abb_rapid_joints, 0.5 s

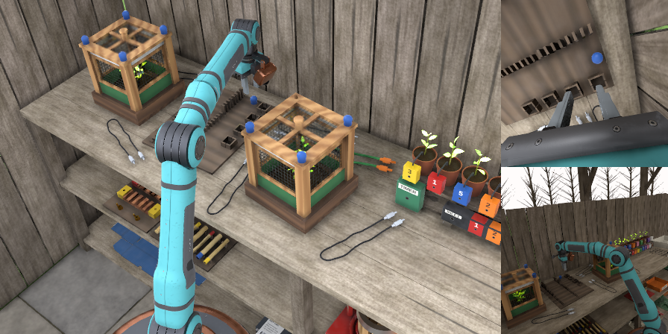R joints -22 21 71 0 88 117, 810 306 973, 0 -1 -100, 100 -8 0, 40. Base. Camera -481 -971 2298, 51 52 -69, 66 -75 -9
MoveAbsJ [-22.3,21.2,71.2,-0.2,87.8,116.7], vmax, fine, tool0;
g_MoveTo 40.2;
Set_base [0.0,0.0,0.0];

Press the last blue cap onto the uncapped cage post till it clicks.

MoveAbsJ [-23.5,26.6,67.1,-0.1,86.1,117.9], vmax, fine, tool0;
Set_base [0.0,-0.1,0.0];
